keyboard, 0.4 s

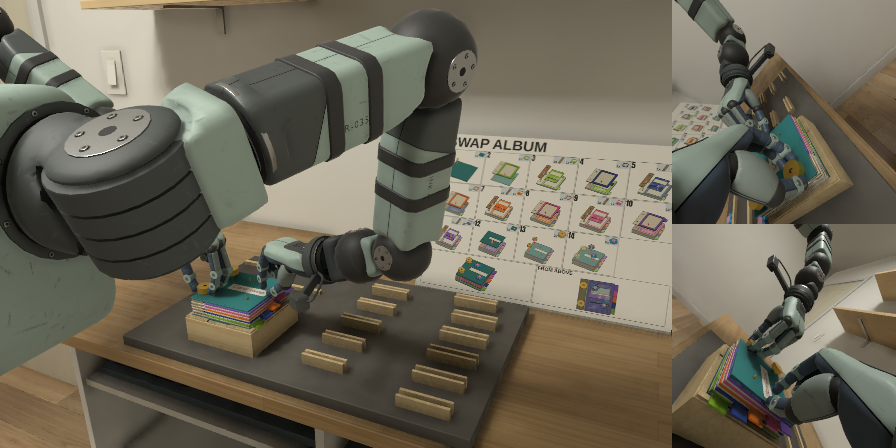R -115 368 776, -40 83 38, -61 -55 57, 0, tips 12 31 104, 14 48 105, 5 37 62, -8 34 55. L -213 368 791, 1 100 1, -96 0 29, 16, tips 15 -24 104, 20 -53 105, 6 -53 105, -8 -35 47. Base. Camera 470, -1 33 94, 100 3 0

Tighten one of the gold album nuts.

R> z4 L> e21 x15 thumb -2 -1 0 ring 0 -1 -1
